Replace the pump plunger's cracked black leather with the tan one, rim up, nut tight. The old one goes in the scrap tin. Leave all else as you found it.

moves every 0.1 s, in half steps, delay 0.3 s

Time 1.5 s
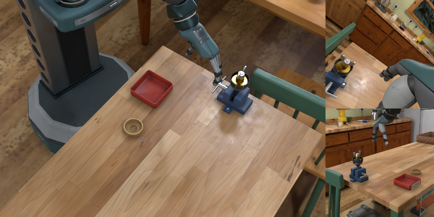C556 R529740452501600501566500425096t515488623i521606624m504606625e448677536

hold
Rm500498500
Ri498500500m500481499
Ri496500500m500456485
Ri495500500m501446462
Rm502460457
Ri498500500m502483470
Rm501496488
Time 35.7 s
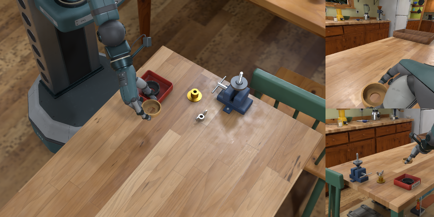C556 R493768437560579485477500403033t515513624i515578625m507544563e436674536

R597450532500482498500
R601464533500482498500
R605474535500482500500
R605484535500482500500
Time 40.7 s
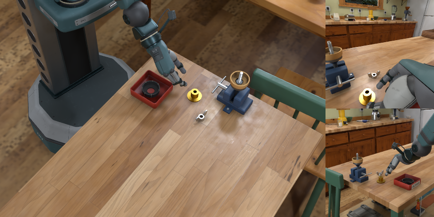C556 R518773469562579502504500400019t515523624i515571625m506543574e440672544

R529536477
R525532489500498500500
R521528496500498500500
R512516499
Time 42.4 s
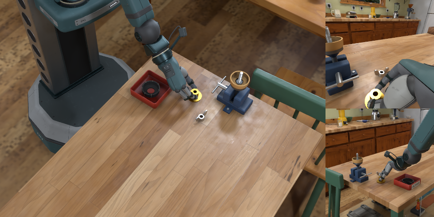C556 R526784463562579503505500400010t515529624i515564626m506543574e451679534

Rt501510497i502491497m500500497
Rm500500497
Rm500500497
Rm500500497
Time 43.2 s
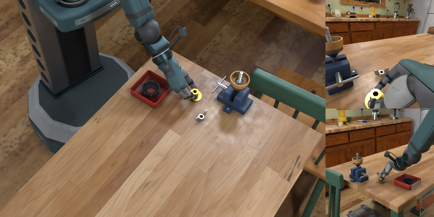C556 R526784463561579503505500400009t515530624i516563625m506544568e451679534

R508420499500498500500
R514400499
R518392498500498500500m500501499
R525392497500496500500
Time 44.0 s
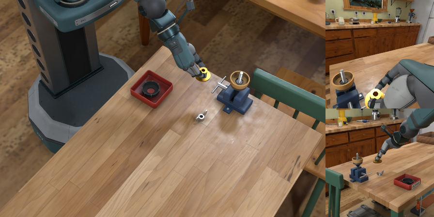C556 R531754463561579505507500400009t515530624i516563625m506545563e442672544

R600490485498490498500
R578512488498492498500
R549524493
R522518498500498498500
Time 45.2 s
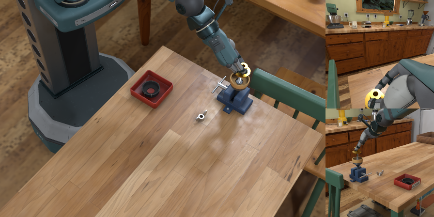C556 R558747459561579510517500401009t515530624i516563625m506545563e455679536

R498532500
R498538500
R500536500
R500526500
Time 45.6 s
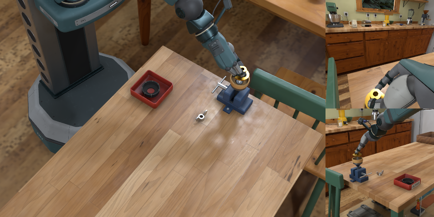C556 R558751459561579510517500401009t515530624i516563625m506545563e456680536

R500512500
hold
hold
R498500500t501507498i500493498
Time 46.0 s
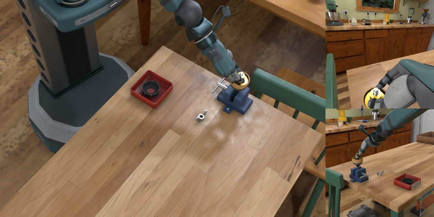C556 R558758459561579510517500401009t515530624i516564625m506545563e458682534

Rt500502500i500498500
Rt500499500i500501500
R500500500t500497500i501503500
hold
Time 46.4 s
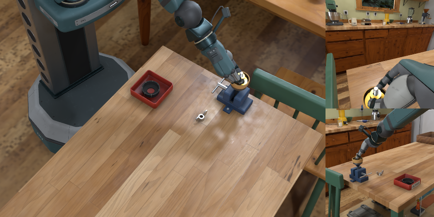C556 R558758459561579510517500401009t516530624i515564625m506545563e458682534

hold
R498496500t500497500i500502500m500499504
R490474497500498504500i499502500m500499507
R479454494499498508500m500499507
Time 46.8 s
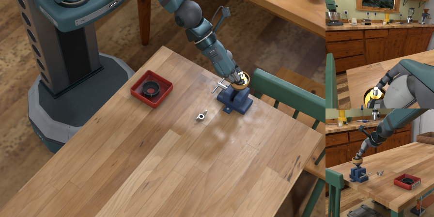C556 R558758459561579510517500401014t516527624i516567625m506545563e458682534

R467460488496494516500i499501500m500500506
R461482484495488526500m500500502
R462496480493482529500i500501500m500500502
R462502480493482529500t500499500m500500502
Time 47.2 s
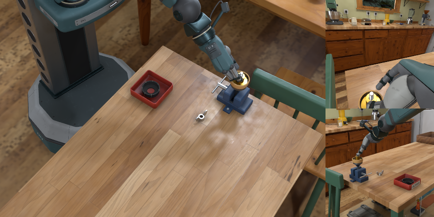C556 R555753458559580510517500401016t515525624i516569625m506543569e456680535

R464510482491480527500
R466518482491478525500
R466532482491478525500
R465546484490478523500
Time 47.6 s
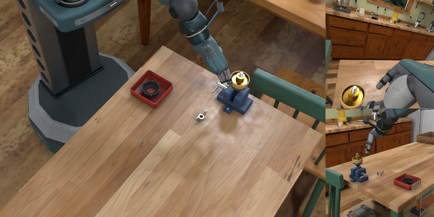C556 R545752454538592512530500405017t515524624i515570625m506543573e454680534

R465558484490476521500
R467560484488476521500
R469562487488476521500
R469560487488476519500
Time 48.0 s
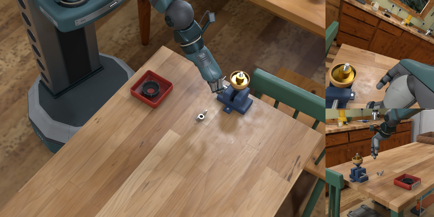C556 R538759451521597510544500410018t515524624i515570625m506543574e454681531

R473548489488480515500
R479538492491484511500
R490520495
hold
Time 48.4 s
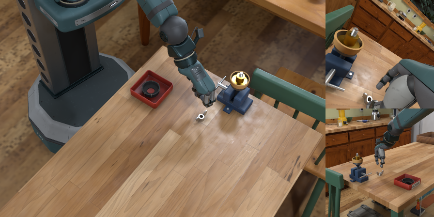C556 R530773448504600503561500420018t515524624i515570625m506543574e455683528

R498500500
hold
R500502498
R509512489
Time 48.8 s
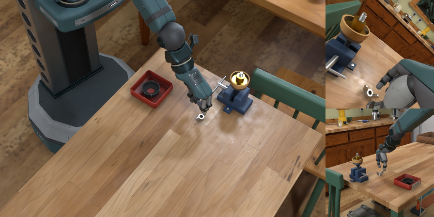C556 R528777447500600500565500424018t515524624i515570625m506543574e455685526

R518524480
R518534480
R511536487
R505532494
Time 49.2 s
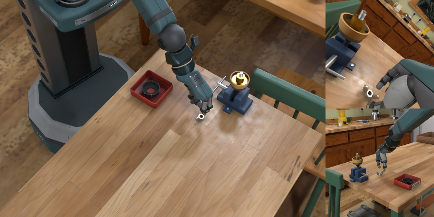C556 R529778446500600500565500424018t515524624i515570625m506543574e456685525

R502528498
R500518500
hold
Rt500501500
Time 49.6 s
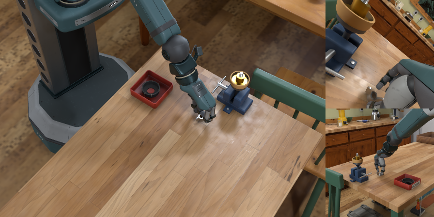C556 R532786443500600500565500424018t515524624i515570625m506543574e460690521

Rt500505499i500496499
Rt501509499i501492499m500500497
Rt501510498i501491498
Rt500508499i500493499m500500497
Rt500506499i500495499m500500497
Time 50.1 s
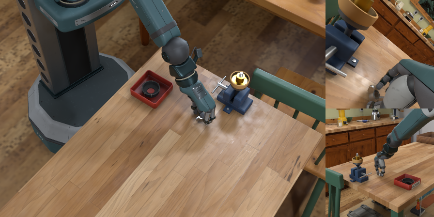C556 R532787443500600500565500424017t515525624i515570625m506543574e460691521

Ri500495499m500500497
Rt500506499i501494499m500500497
Ri501494499m500500497
R500494500t500507498m500500497
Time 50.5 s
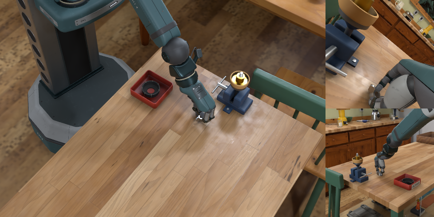C556 R532787443500600500565500424005t516533623i516563624m506543570e460691521

R500486500i501493498m500500497
R502460502m500501498
R506428505500498500500
R511404507
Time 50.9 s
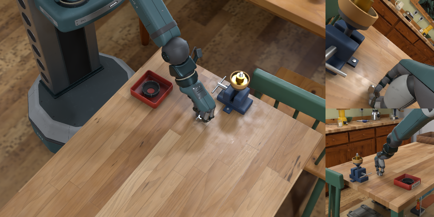C556 R532787443500600500565500424004t516533623i516562624m506543566e460691521

R515396508500498500500m500501499
R519394510500496500500
R523394514500494500500
R539410526500492500500
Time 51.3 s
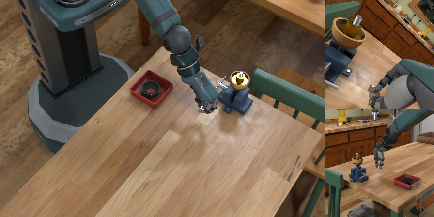C556 R533773444501600500565500424004t516534623i516562624m506544564e457687524

R562430539502488500500
R581460549502484500500
R589484554500484500500
R574506546500486500500
